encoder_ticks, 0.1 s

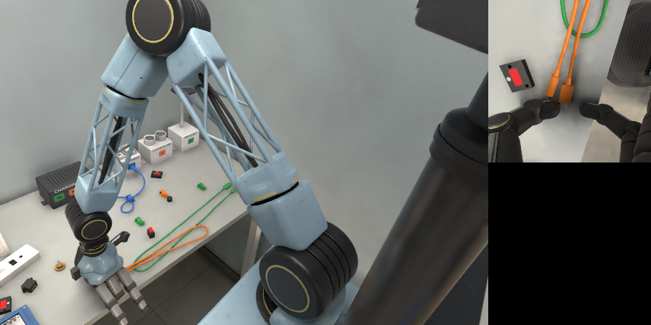R joints 6 44 27 129 -61 21 -109, 521 149 7, 0 0 -100, -100 -4 0, 28, tips 0 -27 158, 30 125 157, 0 25 160, -30 124 157. Torso joints 538. Base. Camera -37 425 879, 43 -69 -58, -79 -60 12
2112,2553,2352,3513,1350,2286,813,28,0,-27,158,30,125,157,0,25,160,-30,124,157,538,0,0,2048

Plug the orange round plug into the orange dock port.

2099,2541,2337,3535,1337,2268,835,29,0,-27,158,30,125,157,0,25,160,-30,125,157,538,0,0,2048
